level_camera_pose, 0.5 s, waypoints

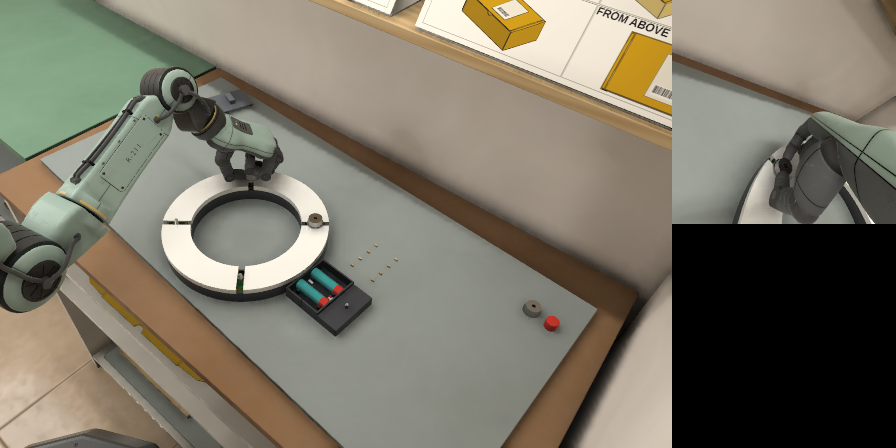R -130 702 794, 0 100 1, 96 0 30, 9, tips 22 36 129, 24 74 131, 8 54 76, -13 51 67. Base. Camera 1510, 4 72 69, 100 -5 0
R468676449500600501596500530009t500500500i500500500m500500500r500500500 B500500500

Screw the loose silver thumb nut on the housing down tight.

R467676449500600500593500463000t501509496i502490495r500499501
